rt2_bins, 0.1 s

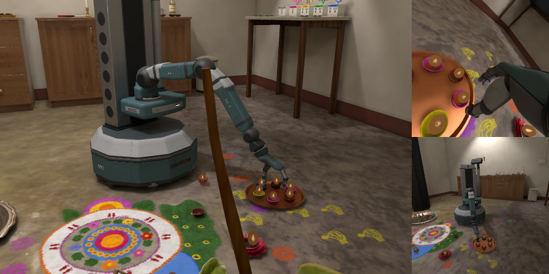R 733 125 113, 0 0 -100, 99 16 0, 68, tips 15 5 124, 21 88 125, 4 88 125. Base. Camera 1453 -1146 815, -63 71 -32, 75 66 0

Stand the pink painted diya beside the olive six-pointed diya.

0 128 128 127 128 128 128 74 128 128 128 128 128 128 128 128 128 128 128 128
